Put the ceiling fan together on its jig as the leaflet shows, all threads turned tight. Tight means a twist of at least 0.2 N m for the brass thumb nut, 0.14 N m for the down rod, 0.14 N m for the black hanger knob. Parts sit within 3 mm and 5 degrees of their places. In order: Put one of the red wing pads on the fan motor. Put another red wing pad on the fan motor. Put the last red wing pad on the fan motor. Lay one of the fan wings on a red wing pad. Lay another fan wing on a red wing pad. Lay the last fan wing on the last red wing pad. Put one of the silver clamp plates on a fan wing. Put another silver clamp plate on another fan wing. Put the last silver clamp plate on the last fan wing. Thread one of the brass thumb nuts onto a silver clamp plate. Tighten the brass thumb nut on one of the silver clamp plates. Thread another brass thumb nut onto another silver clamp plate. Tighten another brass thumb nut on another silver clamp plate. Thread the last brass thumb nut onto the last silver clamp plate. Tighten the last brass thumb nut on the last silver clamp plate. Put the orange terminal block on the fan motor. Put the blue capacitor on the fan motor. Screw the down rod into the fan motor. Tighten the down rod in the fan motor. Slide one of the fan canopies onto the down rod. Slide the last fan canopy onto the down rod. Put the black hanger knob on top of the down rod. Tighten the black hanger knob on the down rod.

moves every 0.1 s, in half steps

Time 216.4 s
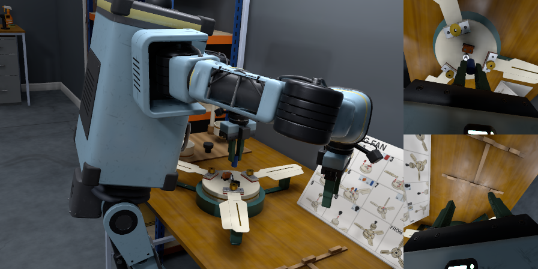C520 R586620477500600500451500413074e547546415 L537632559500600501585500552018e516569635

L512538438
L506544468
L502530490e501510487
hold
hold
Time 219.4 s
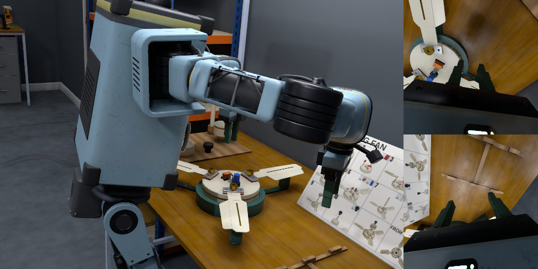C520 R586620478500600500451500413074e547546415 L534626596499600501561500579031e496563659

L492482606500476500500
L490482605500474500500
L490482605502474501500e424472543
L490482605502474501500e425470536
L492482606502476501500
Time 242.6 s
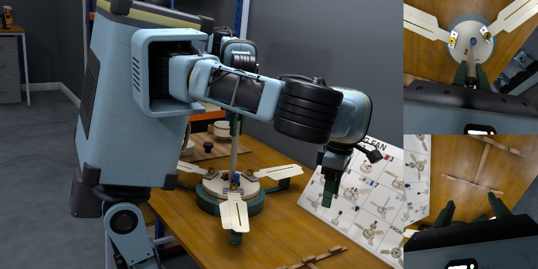C520 R586620478500600500451500413074e547546415 L535608557500600501419501442020e521546632

L496502500501538503500
hold
hold
L497500501502452501510
L497500501502406501509
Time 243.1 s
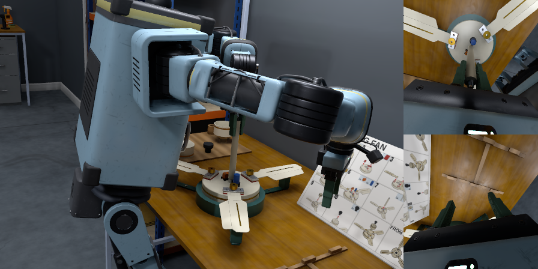C520 R586620478500600500451500413074e547546415 L535608557500600501428501431028e521546632

L497500501502386501500
L500500500502384501500
L501502498502386501500e501500498
L500500500501386498500
L500500500501386498500
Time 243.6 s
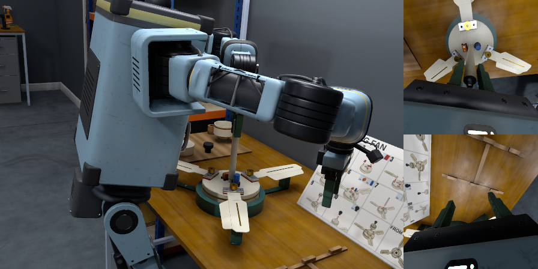C520 R586620477500600500451500413074e547545415 L535608558500600502526502404029e521547632

L498500499501386498500
L500500500501388498500e503502499
L500500500500388500500
L500500500500386500500
L500498500503386499500
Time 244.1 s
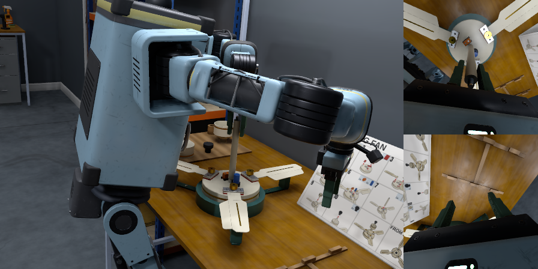C520 R586620478500600500451500413074e547546415 L535608557500600502597501477029e521549632

L500500500503386499500e499500497
L500502500500386500500
L500500500500386500500
L500502500500386500500
L502500501501388498500e502502501
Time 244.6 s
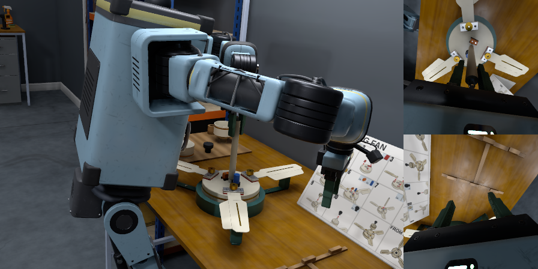C520 R586620478500600500451500413074e547545415 L535608557499600502567499574029e521551632

L500500500501388498500
L500500500501386498500
L500498500501386498500
L500500500500386500500e498504499
L500500500500386500500
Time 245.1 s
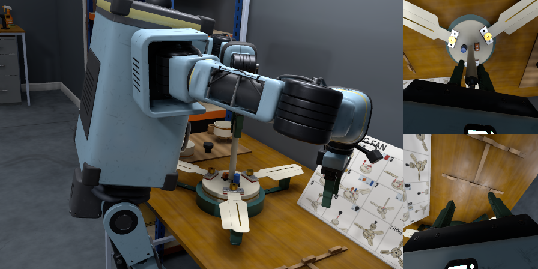C520 R586619478500600500451500413074e547546415 L535608557500600502467498595029e521552632

L500500500501386498500
L500502500501386498500
L500500500500392500479
L500500500500464500500e500498500
L500500500500554500500
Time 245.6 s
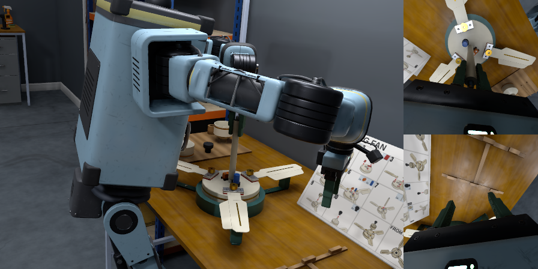C520 R586620478500600500451500413074e547546415 L534608557500600502416499555020e520554632

L500500500500602500500
L500500500501612503500
L500500500501614503500
L501500498501614503500
L501500498501614503500e503486497
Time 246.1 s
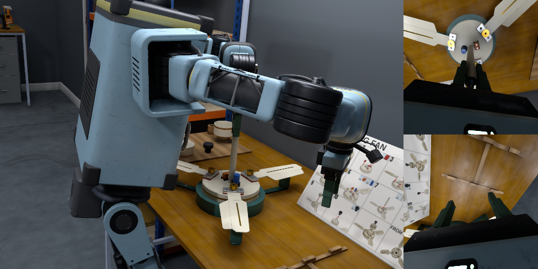C520 R586620478500600500451500413074e547546415 L534608558500600501506499600020e520552632

L501500498501614503500
L501500498501614503500
L501500498501614503500
L502500496501614503500
L500500496501614503500
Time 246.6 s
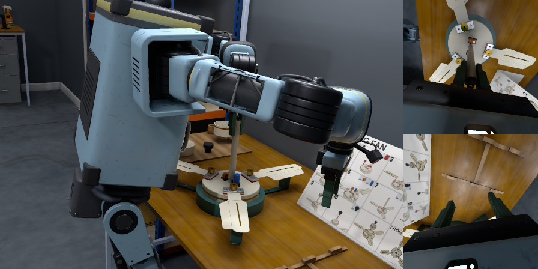C520 R586620478500600500451500413074e547546415 L535608558500600501590499543020e520550633

L500500496501614503500e505488494
L500500496501614503500
L498500495501614503500
L498500495501614503500
L498500495501614503500
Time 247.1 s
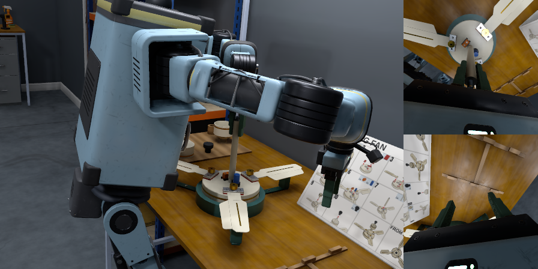C520 R586620478500600500451500413074e547546415 L535608558500600501581500441020e521549633

L497500497501614503500e503488493
L497500497501614503500
L497500497501614503500
L495500496501614503500
L495500498501614503500
